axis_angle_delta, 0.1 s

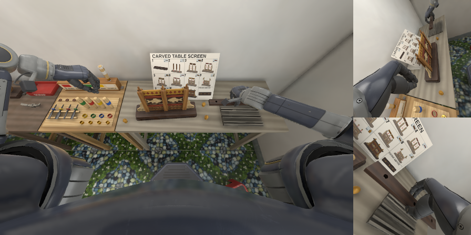R 484 -322 170, 7 -26 -96, 100 5 6, 29, tips 15 25 125, 23 69 125, 6 69 125, -10 43 56, -22 42 51. L 443 359 308, 4 -7 -100, -56 83 -9, 0, tips 15 -44 124, 24 -52 126, 6 -53 125, -10 -41 61, -21 -41 55. Base. Head 0 62. Camera 98 0 707, 47 0 -88, 0 -100 0

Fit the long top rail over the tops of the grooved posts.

right position: -1.3 4.4 3.0; rotation: -0.02 1.00 0.00 0.6; gripper: 1.4; thumb: 0.1 1.8 -0.4; index: -0.1 -0.8 -0.2; middle: 0.0 -1.0 -0.4; ring: 0.0 0.0 0.0; little: 0.1 -0.1 0.1
left position: 0.0 0.0 0.0; gripper: 0.0; thumb: 0.1 -0.4 -0.1; index: -0.1 0.3 -0.1; middle: 0.0 0.1 -0.1; ring: 0.0 0.0 0.0; little: 0.0 0.0 0.0
base: 0.0 0.0 0.0
